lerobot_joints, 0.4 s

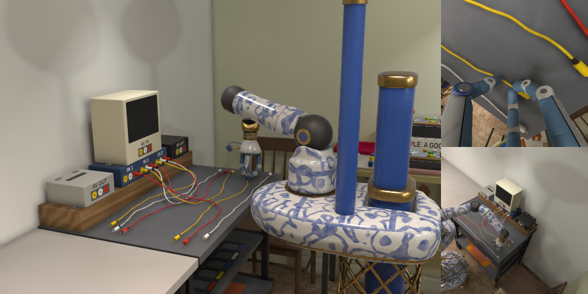R joints 20 76 -62 75 66 78 -6, 401 -404 15, -3 17 -99, 15 -97 -17, 17, tips 0 -34 147, 8 1 145, -7 1 145. Torso joints 543. Base. Camera -211 1329 608, 38 -89 -25, -92 -39 -2
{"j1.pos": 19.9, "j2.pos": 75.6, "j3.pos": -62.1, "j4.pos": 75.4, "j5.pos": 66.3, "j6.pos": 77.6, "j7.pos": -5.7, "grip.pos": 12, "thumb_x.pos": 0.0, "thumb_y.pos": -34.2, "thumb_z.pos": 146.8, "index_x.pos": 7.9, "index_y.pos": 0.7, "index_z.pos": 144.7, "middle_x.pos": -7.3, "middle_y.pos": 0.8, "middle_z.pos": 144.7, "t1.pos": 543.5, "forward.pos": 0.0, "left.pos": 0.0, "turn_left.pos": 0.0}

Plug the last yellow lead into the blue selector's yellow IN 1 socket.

{"j1.pos": 19.9, "j2.pos": 75.5, "j3.pos": -62.1, "j4.pos": 75.4, "j5.pos": 66.3, "j6.pos": 77.7, "j7.pos": -5.7, "grip.pos": 2, "thumb_x.pos": 0.0, "thumb_y.pos": -34.0, "thumb_z.pos": 146.2, "index_x.pos": 0.4, "index_y.pos": 2.3, "index_z.pos": 141.7, "middle_x.pos": 0.7, "middle_y.pos": 1.8, "middle_z.pos": 141.7, "t1.pos": 543.5, "forward.pos": 0.0, "left.pos": -0.2, "turn_left.pos": 0.0}
